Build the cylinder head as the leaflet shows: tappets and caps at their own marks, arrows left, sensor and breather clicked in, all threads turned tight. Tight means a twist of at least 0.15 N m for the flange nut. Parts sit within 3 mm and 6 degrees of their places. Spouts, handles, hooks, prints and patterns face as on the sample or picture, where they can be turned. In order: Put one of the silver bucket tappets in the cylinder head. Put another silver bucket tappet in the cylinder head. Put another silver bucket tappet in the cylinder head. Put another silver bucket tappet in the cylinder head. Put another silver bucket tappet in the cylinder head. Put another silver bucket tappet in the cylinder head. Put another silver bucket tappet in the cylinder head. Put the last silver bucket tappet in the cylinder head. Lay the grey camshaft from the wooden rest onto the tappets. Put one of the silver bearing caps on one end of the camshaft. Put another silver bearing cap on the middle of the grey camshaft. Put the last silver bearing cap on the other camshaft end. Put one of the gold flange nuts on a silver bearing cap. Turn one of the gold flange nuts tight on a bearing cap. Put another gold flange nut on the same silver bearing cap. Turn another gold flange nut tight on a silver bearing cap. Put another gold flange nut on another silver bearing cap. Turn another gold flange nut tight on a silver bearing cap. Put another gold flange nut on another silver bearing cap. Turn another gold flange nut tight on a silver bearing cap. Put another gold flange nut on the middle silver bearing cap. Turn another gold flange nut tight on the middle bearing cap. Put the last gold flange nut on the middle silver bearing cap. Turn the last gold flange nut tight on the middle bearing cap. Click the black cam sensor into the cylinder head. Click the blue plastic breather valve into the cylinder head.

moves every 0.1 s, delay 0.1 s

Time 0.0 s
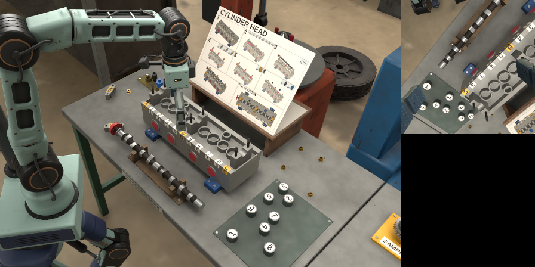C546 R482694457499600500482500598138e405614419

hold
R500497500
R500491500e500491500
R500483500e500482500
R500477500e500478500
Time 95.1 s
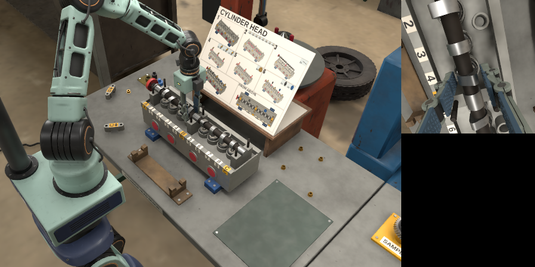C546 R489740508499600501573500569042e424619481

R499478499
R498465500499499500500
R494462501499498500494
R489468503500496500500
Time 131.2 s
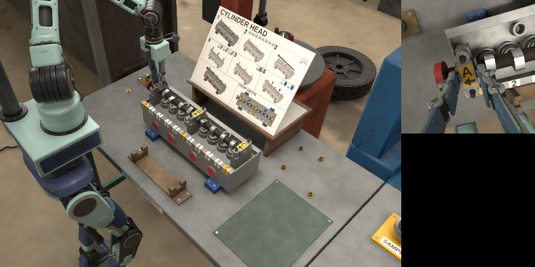C546 R457733541499600500569501428031e384616534

R499481501500498500500
R497472503500494500500e488491488
R494473507500487500500
R491482511500479500500
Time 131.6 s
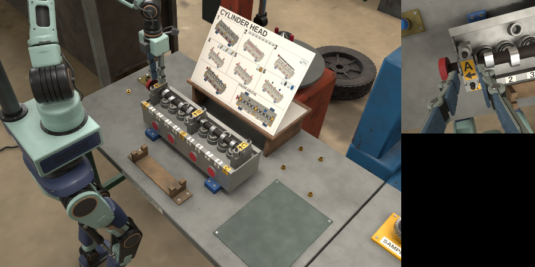C546 R457727541499600500571501429031e380613530

R487493515500471500494
R483502519500463500500
R481508522499459500500
R481510523500457500500
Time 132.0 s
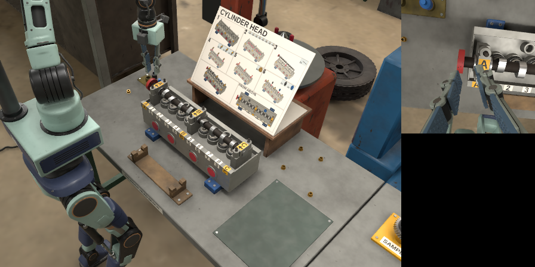C546 R452720546499600501591501458025e378608523

R481513522500457501500
R482515521500458500500
R481519522500458500500
R480524522501457500500
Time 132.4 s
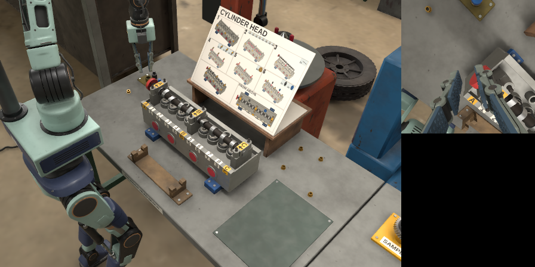C546 R443726557499600499596501529025e380607521

R481528522501457501500e506507512
R482529521500458501500
R481530522500458500500
R481531522501457500500
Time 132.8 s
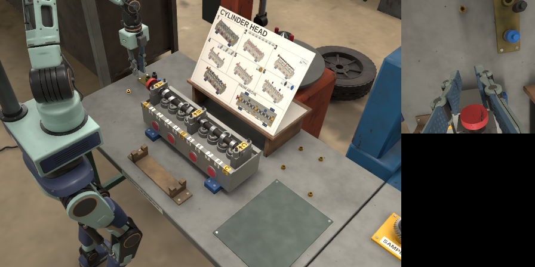C546 R434738566499600499559501581025e383610527

R481531522501457500500
R481531522501457501500
R481532521500457501500
R481532521501457500500
